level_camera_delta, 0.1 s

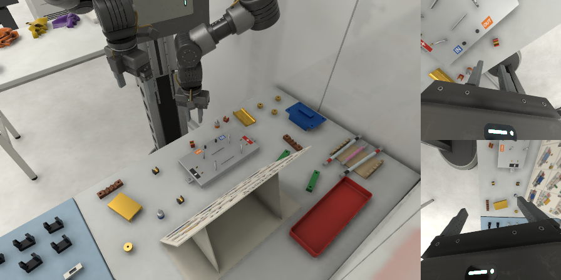R -215 444 606, 0 100 0, 80 0 -60, 110. L -75 679 742, 0 100 1, -98 0 21, 34. Base. Camera 797, -2 73 68, 100 2 0

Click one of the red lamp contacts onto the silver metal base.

R500500500 L491533483499467501500 B500500500
